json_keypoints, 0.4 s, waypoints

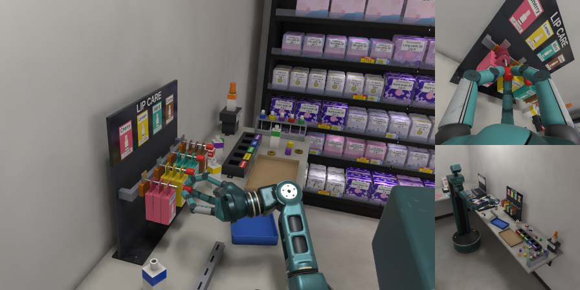R 490 441 232, 23 97 -3, 94 -21 26, 14, tips 0 -15 152, 13 8 152, -14 8 152. Base. Camera -241 182 708, 88 23 -41, 28 -96 5
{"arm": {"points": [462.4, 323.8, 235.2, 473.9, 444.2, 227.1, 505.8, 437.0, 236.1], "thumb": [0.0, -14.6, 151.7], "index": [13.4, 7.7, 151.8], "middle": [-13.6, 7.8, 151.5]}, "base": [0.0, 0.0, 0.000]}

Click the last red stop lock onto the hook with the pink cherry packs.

{"arm": {"points": [461.1, 334.9, 235.8, 480.1, 453.6, 229.6, 499.0, 449.2, 234.9], "thumb": [0.0, -6.9, 148.5], "index": [4.4, -1.3, 145.8], "middle": [-6.8, 2.0, 147.7]}}
